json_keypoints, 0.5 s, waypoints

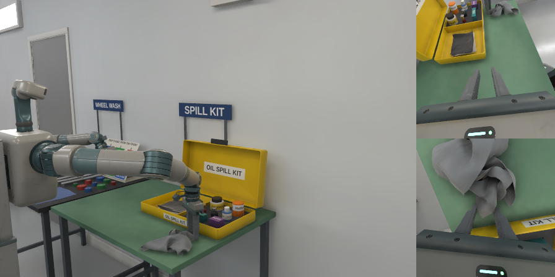R 540 -515 16, 0 0 -100, 34 94 0, 47. L 570 114 198, 7 -71 -70, -100 -5 -5, 31. Base. Camera -503 -1559 697, 73 66 -16, 67 -74 -1
{"right": {"points": [539.6, -515.5, 136.4, 528.1, -547.1, 16.4, 550.9, -483.8, 16.4]}, "left": {"points": [561.1, 198.6, 282.8, 544.2, 112.5, 197.0, 595.5, 115.3, 199.5]}, "base": [0.0, 0.0, 0.000]}

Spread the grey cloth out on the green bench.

{"right": {"points": [539.4, -515.4, 132.5, 529.7, -542.3, 12.4, 549.1, -488.5, 12.5]}}
